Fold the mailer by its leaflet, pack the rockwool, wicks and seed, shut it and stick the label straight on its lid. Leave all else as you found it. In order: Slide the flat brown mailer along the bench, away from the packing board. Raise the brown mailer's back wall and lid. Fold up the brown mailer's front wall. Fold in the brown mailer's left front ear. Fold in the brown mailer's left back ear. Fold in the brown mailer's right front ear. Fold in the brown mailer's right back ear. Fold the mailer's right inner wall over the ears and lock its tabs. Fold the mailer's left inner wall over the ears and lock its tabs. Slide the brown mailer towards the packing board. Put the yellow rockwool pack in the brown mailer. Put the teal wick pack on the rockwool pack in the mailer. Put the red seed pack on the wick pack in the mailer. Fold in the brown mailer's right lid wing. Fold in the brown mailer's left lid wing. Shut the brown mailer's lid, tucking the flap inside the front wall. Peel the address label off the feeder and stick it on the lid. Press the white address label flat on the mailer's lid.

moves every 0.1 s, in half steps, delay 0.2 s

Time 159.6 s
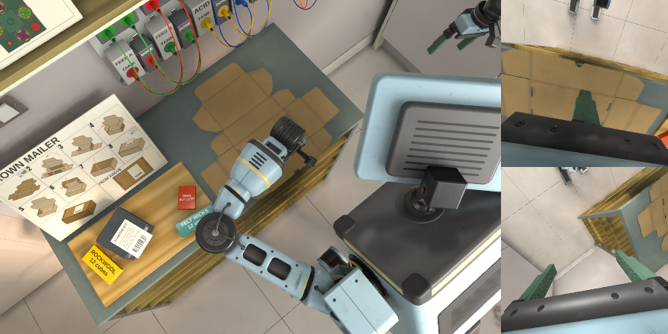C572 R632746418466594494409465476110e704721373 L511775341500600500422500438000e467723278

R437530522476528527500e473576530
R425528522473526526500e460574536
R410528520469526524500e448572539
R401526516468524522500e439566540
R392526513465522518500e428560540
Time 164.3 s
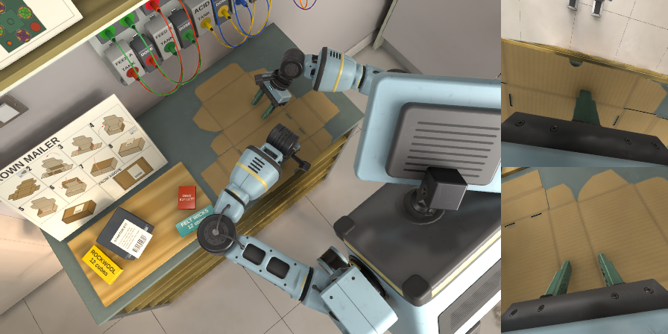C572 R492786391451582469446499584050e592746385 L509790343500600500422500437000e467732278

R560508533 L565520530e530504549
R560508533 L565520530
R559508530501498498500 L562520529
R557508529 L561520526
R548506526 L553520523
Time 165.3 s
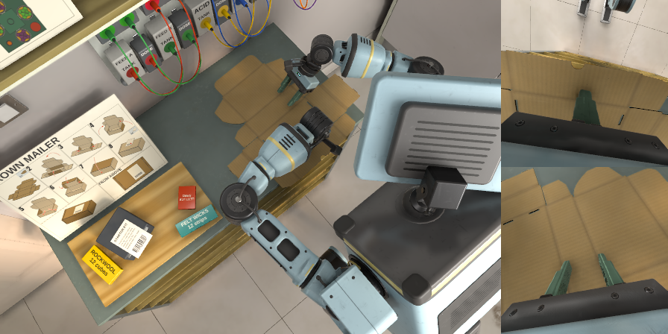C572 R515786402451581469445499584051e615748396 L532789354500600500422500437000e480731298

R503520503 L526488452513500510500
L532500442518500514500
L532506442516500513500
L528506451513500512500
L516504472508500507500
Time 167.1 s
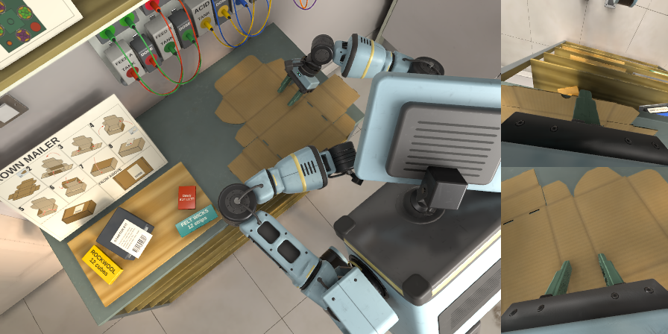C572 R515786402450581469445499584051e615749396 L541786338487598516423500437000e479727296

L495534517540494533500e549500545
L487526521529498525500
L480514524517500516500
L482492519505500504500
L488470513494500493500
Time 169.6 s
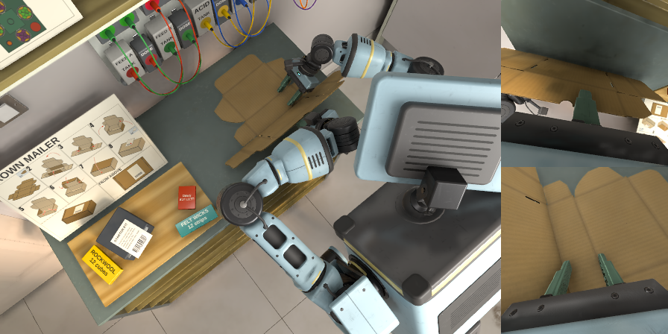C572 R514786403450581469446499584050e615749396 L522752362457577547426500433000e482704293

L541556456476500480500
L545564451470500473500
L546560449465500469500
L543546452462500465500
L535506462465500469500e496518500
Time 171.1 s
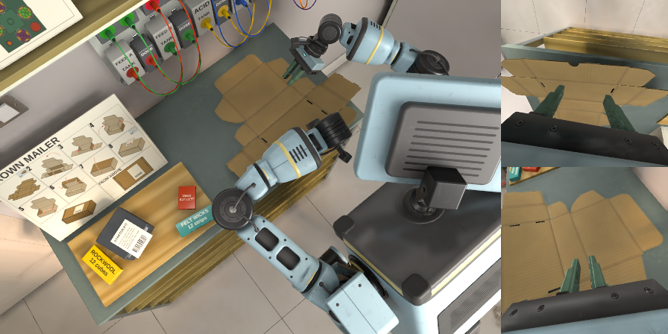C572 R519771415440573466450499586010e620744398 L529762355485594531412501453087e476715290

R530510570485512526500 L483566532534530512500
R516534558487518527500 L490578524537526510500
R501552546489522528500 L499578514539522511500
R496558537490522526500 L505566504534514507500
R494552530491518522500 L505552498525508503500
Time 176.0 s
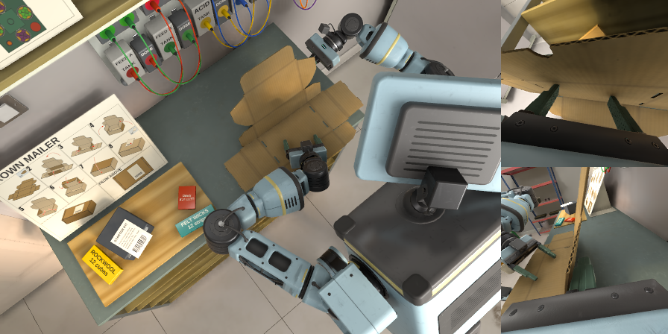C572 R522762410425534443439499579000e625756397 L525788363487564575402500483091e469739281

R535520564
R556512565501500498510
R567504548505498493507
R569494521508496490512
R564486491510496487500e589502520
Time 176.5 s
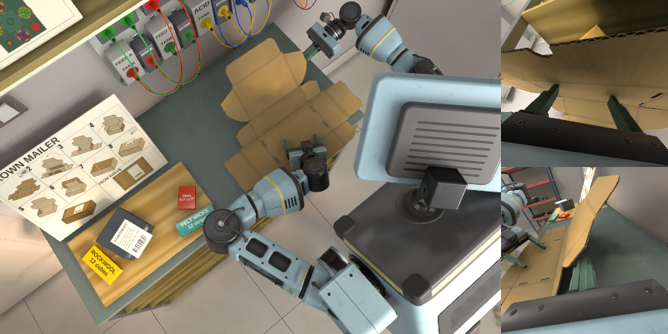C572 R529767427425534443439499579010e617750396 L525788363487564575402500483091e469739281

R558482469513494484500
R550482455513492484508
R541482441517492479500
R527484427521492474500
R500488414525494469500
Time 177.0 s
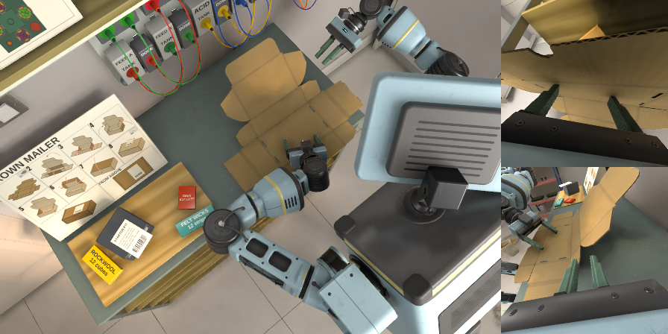C572 R545763421434551445435499576024e639749400 L525788363487564575402500483091e469739281

R472496409529496466500
R456502416527498470500
R458504432520500476500
R475504460512500486500
hold
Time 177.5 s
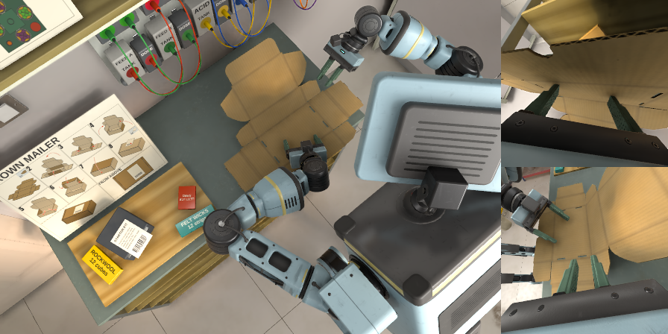C572 R543762400452577458433499574024e639743401 L525788363487564575402500483091e469739281

hold
hold
hold
hold
hold
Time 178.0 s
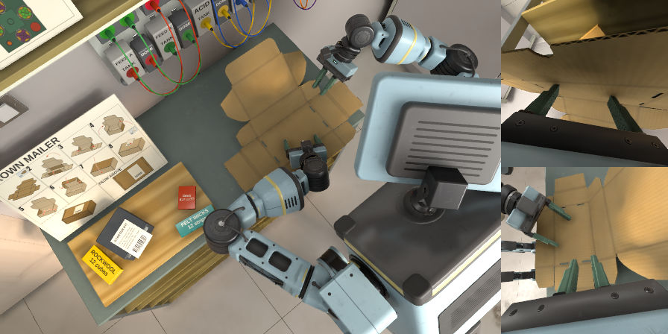C572 R540762395457582462433499574024e635742401 L525788363487564575402500483091e469739281

hold
R497502501
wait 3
R483512484501502496500e489494500
R465522464502506494500 L496520499
R449528445505508493500 L497498497493498497500
R441534438505508493500 L500472494491496496477e499466504
R446538442505508493500 L510458474487486495500e505454515
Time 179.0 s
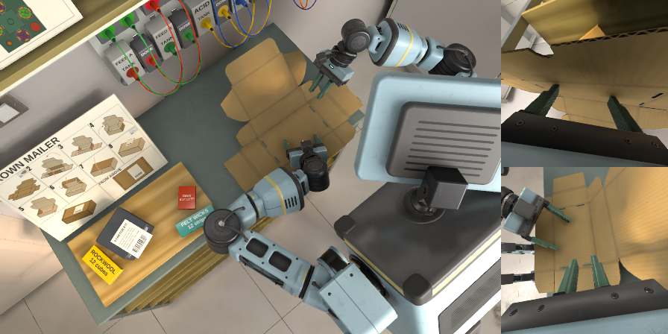C572 R536764391458583464435500576024e633741401 L525788363487565575402500483091e469739281

R461544452504508495500 L523464449480476492460e517460528
R478558470503504497500 L533480434472468489473e522478537
R490568487 L536492426470464488461e525488540
R496562499 L535498423470464488500
R498552499 L534502425470464488472
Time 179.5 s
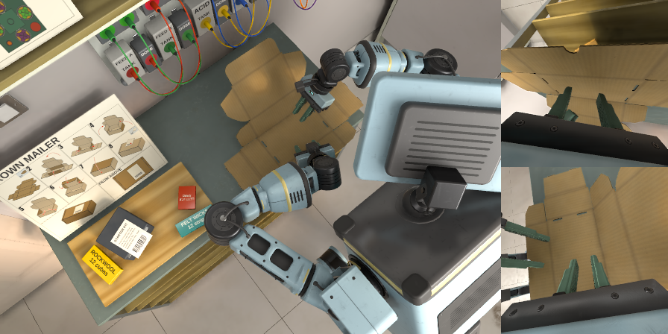C572 R524778378460587470440500580024e622746398 L531780352479578559407503464035e473731288

R501542498 L530514436476470490500
R500532500 L524530451485476494500e523502529
R502520501 L512552475502486505500e521496528
L499564497516496515500e522510526
L488554514523500518500e520518521
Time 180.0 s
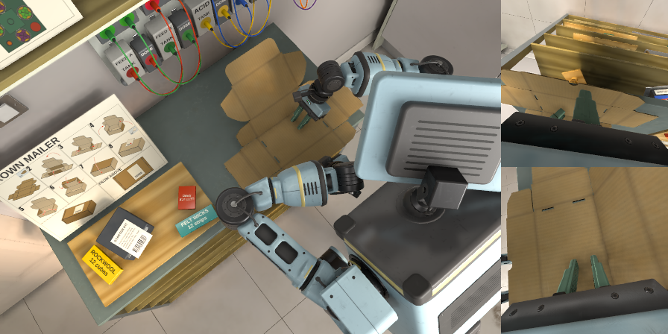C572 R524787378459586470439499580024e622750398 L538783336474589537419501441000e478731295

L483532521522500515500e517504516
L485502522515500510500e513472512
L488474519e504458501
L485450522495500496500e486456481
L478440528488500491500e472452467
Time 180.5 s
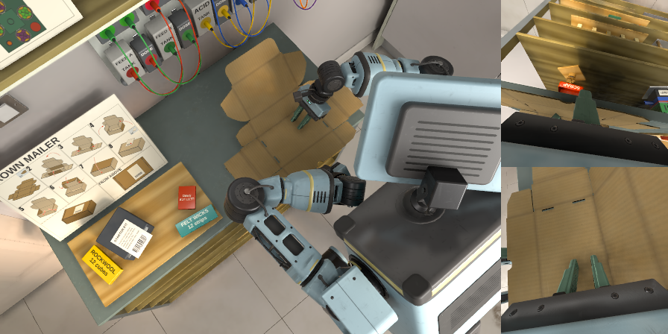C572 R524787378459586470440499580024e623750398 L536794338462578550420500440000e483731301

L468442541487500488500
R503520499500500496500 L462454552487500490500
L457472558491500494500
L454490561
L457510558
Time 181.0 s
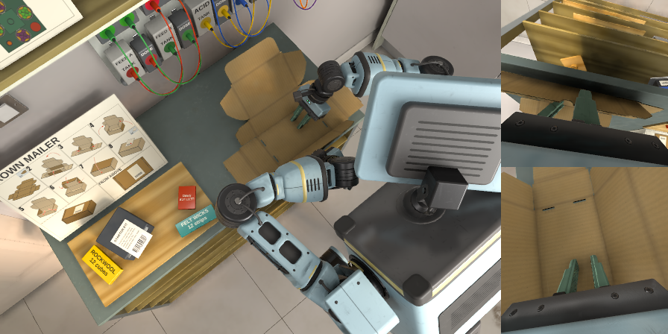C572 R524787378458586471440499580024e623750398 L529780347468585542420500440000e477720293

L463524550
L477520532
hold
hold
R503520497
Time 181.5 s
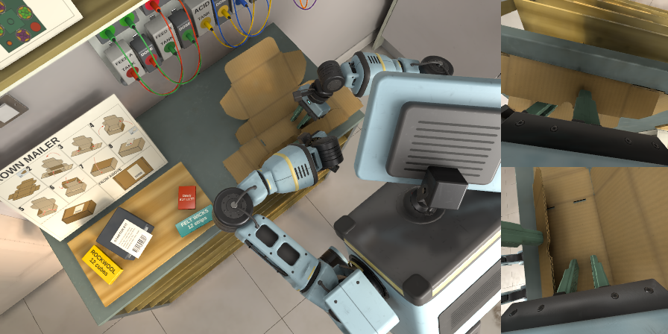C572 R524787378458586471440499580024e623750398 L522783357468585542420500440000e476722292

hold
hold
L511488483499500497500
L529478460494500493500
L544482438482500486500
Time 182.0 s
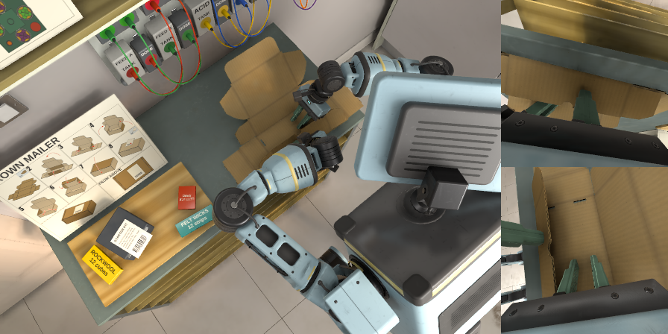C572 R524787378458586471440499580024e623750398 L522782357468585542420500440000e476722292

L546490428475500477500
L516502429482504465500
L478512431494508455500
L451518435504510448500
L442520440507510445500
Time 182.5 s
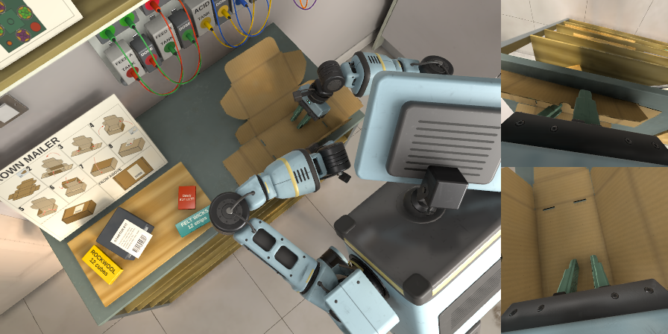C572 R524787378458586470440499580024e623750398 L529780341488594531420509441000e467725279

L439522443510510444500
L436520444510510444500
L435514457509508450500
L439502475508506458500
L445484513506504474500e503500471
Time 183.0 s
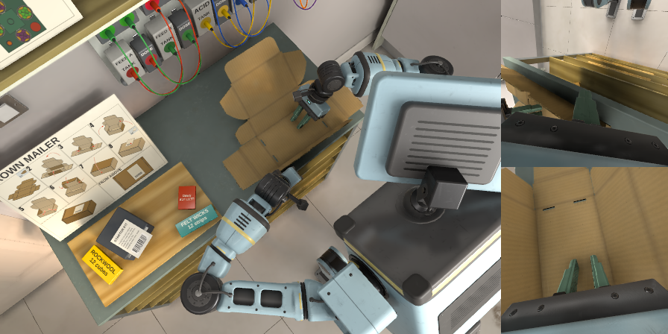C572 R524787378458586471440499580024e623750398 L515785326534587536429549449000e458737239

L453468548e495490528
L465468572497500503500e491488570
L476478583491500512500e493486592
L502496581482500523500
L530512577476500533500
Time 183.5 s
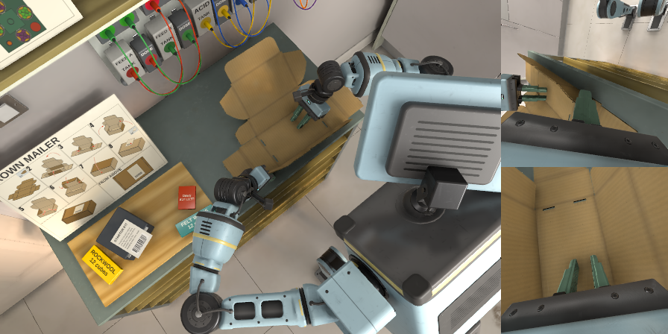C572 R524787378458586471440499580024e623751398 L500780333550578538438563453000e458737240

L550526563475500535500
L559534547477500532500
L552536527481500525500
L542532513489500517500e522488558
L508512512494500509500
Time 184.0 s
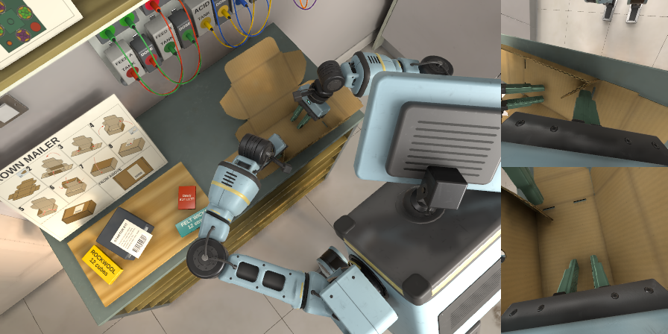C572 R524787378459586470440499580024e622750398 L510784350527594519425533443000e464731271

L470486522499500502500
L434472519509498488500
L413472506519500475500
L397478493519500473500
L390486490514500482500
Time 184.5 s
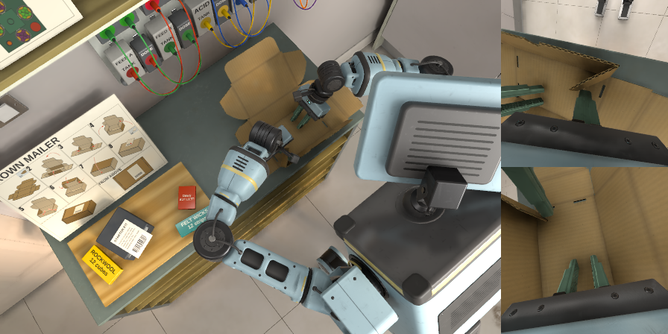C572 R524787378458586470440499580024e623751398 L505783353527594520425533443000e462731268

L391494497509500488500
L397500504505500493500e498506488
L404510524508500490500e504508512
L417520546512500486500
L437530565514500482500
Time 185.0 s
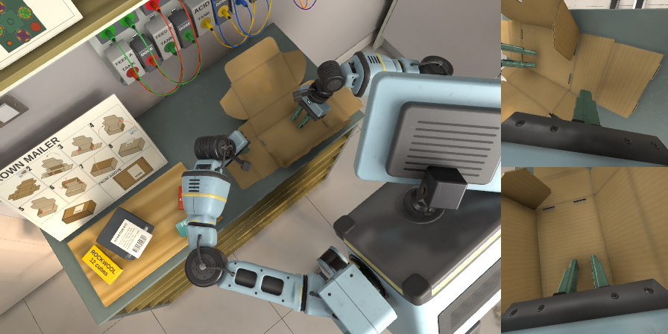C572 R524787378459586471440499580024e623750398 L479780352539587529431549447000e460735259

L460528574514500482500
L501520561510500487500
L539504537
L556484501
L557466465
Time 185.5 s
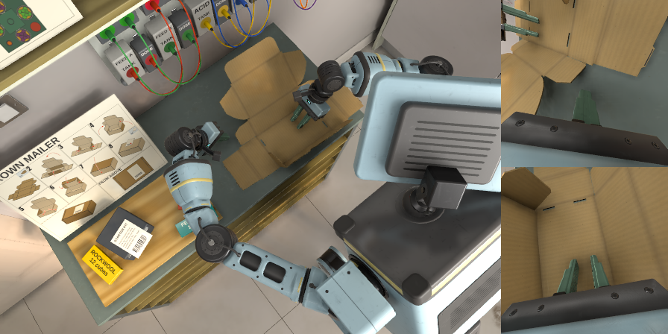C572 R524787378459586470440499580024e623751398 L465786367552577538439564454000e466742274

L561464449498498506500
L571478451492500510500
L578496477484500519500e496466499
L581512507475502531500e513456548
L574524532473502535500e529460585
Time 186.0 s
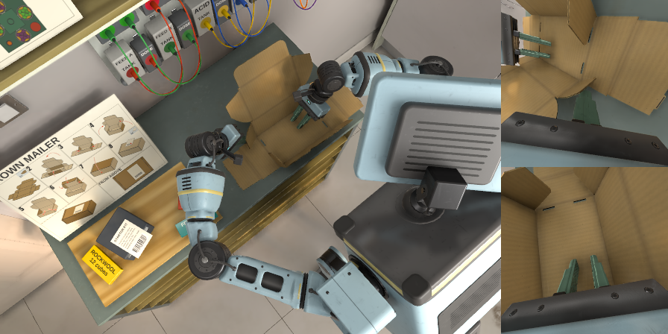C572 R524787378459586471440499580024e623750398 L484779359547581536436559451000e461737263

L560534543477500532500e538472593
L538536545482500523500
L520534540487500516500
L509522527
hold
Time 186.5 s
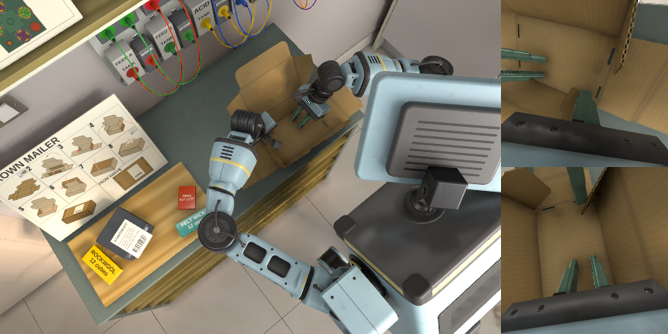C572 R524787378458586470440499580024e623750398 L499786367523596517424529442000e470730284

L499502502500500500500
hold
hold
R513494501501498498486 L504486480
R525468503501496498476 L512474460500498500500
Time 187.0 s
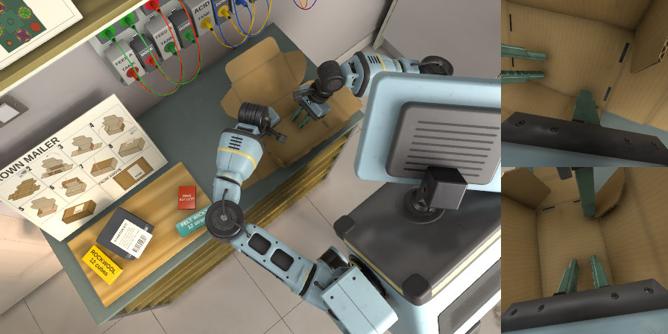C572 R524787378459586470440499580024e623750398 L500788370521596516423526441000e471731286

R537448510506486507500 L526468463499484493500
R547448517512472513500e547476512 L541470478498470484500
R554464526518460520500e558484510 L541478495497464481500
R555476529521452523500 L533488504496462483510
R562486529523450524500 L527496507491458484500
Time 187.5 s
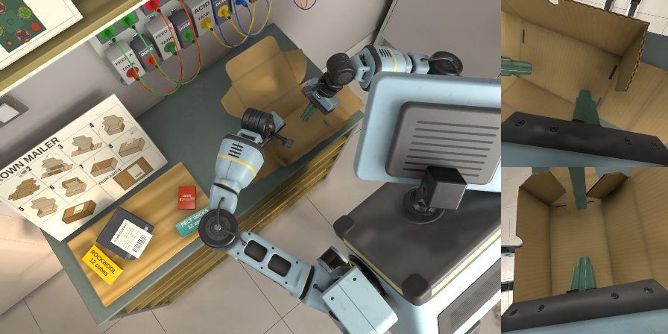C572 R531779380458586470432492573000e630747400 L505782363524595518432530433000e468728280

R569490527521452523500 L523498507490452483517
R575494522516462519500 L520500508486448481500e502498505
R578502516510474513500e578500493 L517504507484444481510e503494503
R578508510506484507500e578494488 L512504507483442483500
R576510504505490504500 L510504506483444484511
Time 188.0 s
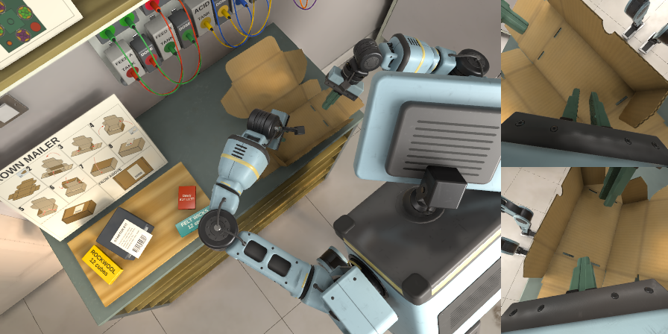C572 R551775387454582467413464534000e653747400 L513780365531592522476530408026e468727281

R571516494508486507500 L510508506481444484500
R564516487513476512500 L510508506481442482512
R553516476519466518500 L509508506481442482500
R547518469523456524500 L507510505481446484506
R540516464526452527500 L507512505484454487500
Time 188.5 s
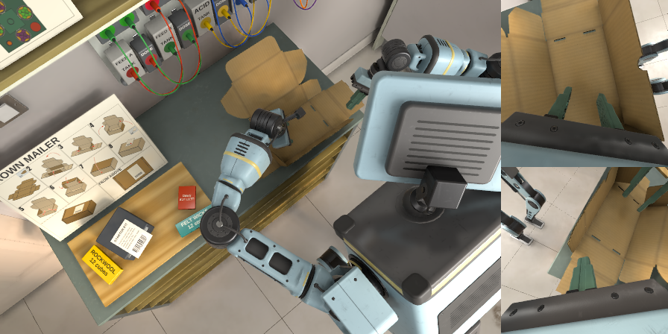C572 R569778386452581466412455515000e672747394 L516782367533591524531514406053e469727282

R532516463528450526500 L507514505489466489500
R525516460526452526500 L503520503494480493500
R516516459523456524500 L499528502e501504503
R497514458517470517500 L500532500500498500500e501508503
R476510462509482510500 L500532500
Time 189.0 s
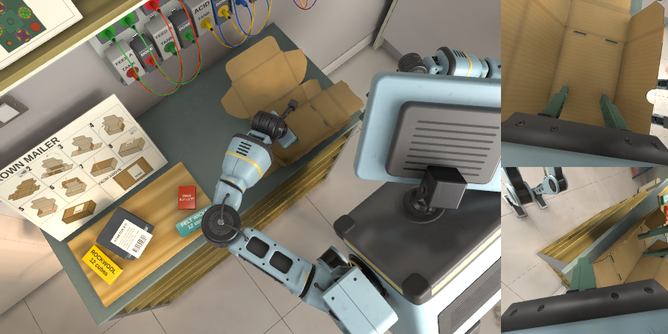C572 R578783376449578463430437466000e683746389 L517786368534590525560499420060e469728283

R458494487503492503500 L500522500
R447476520e444510527
R441466545e437502529
R437468555501500496500
R429480543510500487500
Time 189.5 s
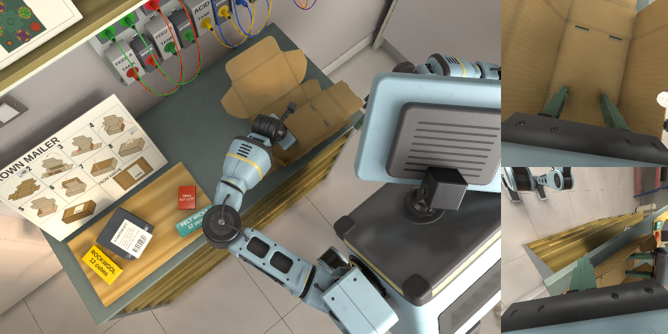C572 R570781373448577462439436453000e672749394 L517789368535590526560500420059e469729283

R418496521518500477500
R418514491523500468500
R425528468527500465500
R441534459523500470500
R459530468517502479500
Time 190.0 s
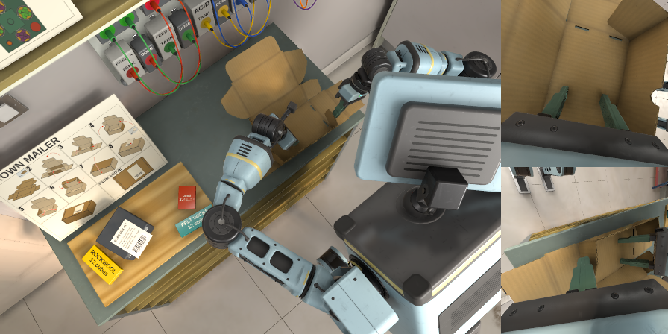C572 R552778379461587471431451447000e648749400 L517789368534590526560500420059e469729283

R474510505e460488499
R484490545499500504500e499488502
R507480578487500516500e550500505
R530478596481500527500e583510503
R544484606486500520500
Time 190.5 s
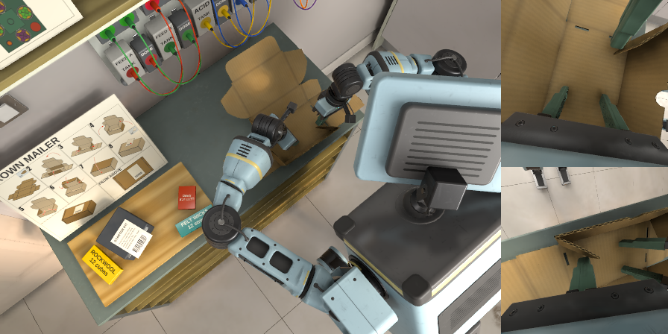C572 R542781380473594481425467443000e634746400 L517789368535590526560500420059e469729283

R539492606492500510500
R524502602495500507500
R507510600494500509500
R483522597490500515500
R459528587486500520500
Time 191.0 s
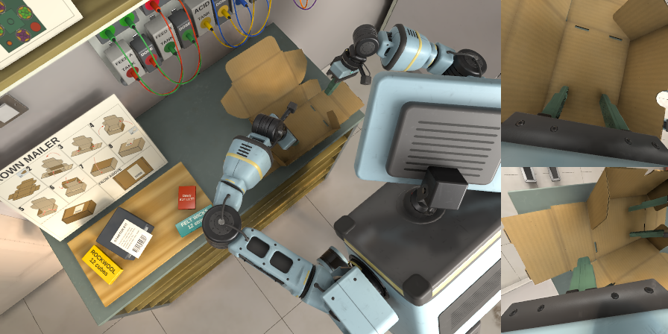C572 R551778407460587471431451447000e644748400 L517789368535590526560500420059e469729283

R442530554487502516500
R436524520491502512500
R456506480495500507500e477504497
R484484453
R513468436
